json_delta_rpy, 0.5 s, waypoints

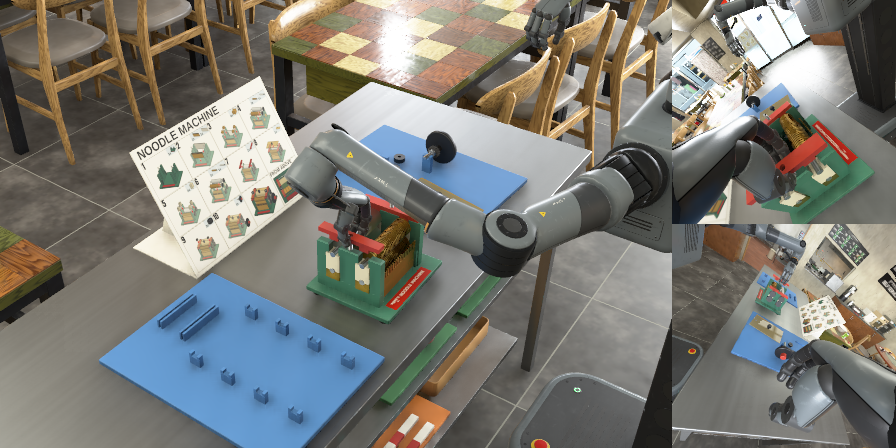R 468 -358 279, 0 -1 -100, 33 94 -1, 31, tips 17 23 123, 26 70 125, 6 70 125, -15 70 121. L 491 478 168, 0 -1 -100, 0 100 -1, 17, tips 16 -31 123, 25 -65 124, 6 -65 124, -14 -64 121. Base. Camera -263 1582 1172, 47 -66 -59, -81 -58 0

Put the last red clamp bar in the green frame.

{"right": {"position": {"x": -0.1, "y": -0.2, "z": 0.0}, "thumb": {"thumb_x": -0.1, "thumb_y": 0.2, "thumb_z": 0.0}, "index": {"index_x": 0.1, "index_y": 0.1, "index_z": -0.5}, "middle": {"middle_x": 0.0, "middle_y": -0.4, "middle_z": -0.1}, "ring": {"ring_x": 0.0, "ring_y": -0.5, "ring_z": 0.0}}, "left": {"position": {"x": -1.0, "y": 0.0, "z": -3.2}, "rotation": {"roll": -0.4, "pitch": -0.3, "yaw": 0.5}, "grip": 0.03, "thumb": {"thumb_x": 0.8, "thumb_y": -14.5, "thumb_z": -4.2}, "index": {"index_x": -0.9, "index_y": 8.8, "index_z": -3.0}, "middle": {"middle_x": 0.0, "middle_y": 3.3, "middle_z": -1.2}, "ring": {"ring_x": 0.0, "ring_y": 2.6, "ring_z": -0.8}}}
